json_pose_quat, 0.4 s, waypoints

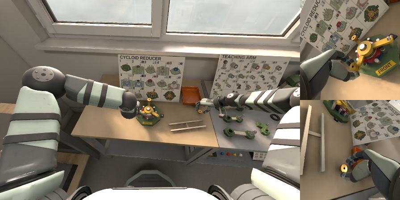R 523 -333 35, 0 0 -100, 64 77 0, 30, tips 12 18 104, 20 60 106, 6 61 105, -8 33 56. L 480 69 81, 0 0 -100, -100 0 0, 29, tips 12 -19 105, 20 -61 105, 5 -61 105, -8 -34 55. Base. Head 0 52. Camera 131 -3 645, 62 0 -79, -1 -100 0
{"right": {"position": [0.523, -0.333, 0.035], "rotation": [0.000, 0.342, 0.940, 0.003], "gripper": 0.030, "thumb": [0.012, 0.018, 0.104], "index": [0.020, 0.060, 0.106], "middle": [0.006, 0.061, 0.105], "ring": [-0.008, 0.033, 0.056]}, "left": {"position": [0.480, 0.069, 0.081], "rotation": [0.003, -0.707, 0.708, 0.000], "gripper": 0.029, "thumb": [0.012, -0.019, 0.105], "index": [0.020, -0.061, 0.105], "middle": [0.005, -0.061, 0.105], "ring": [-0.008, -0.034, 0.055]}, "base": [0.000, 0.000, 0.000], "head": [-0.007, 0.901]}

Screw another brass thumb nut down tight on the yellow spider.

{"right": {"position": [0.523, -0.332, 0.035], "index": [0.020, 0.061, 0.106], "middle": [0.006, 0.060, 0.105], "ring": [-0.008, 0.033, 0.055]}, "left": {"position": [0.484, 0.069, 0.081], "rotation": [0.002, -0.706, 0.708, 0.000], "gripper": 0.027, "thumb": [0.012, -0.021, 0.105], "index": [0.020, -0.058, 0.105], "middle": [0.005, -0.058, 0.105]}}
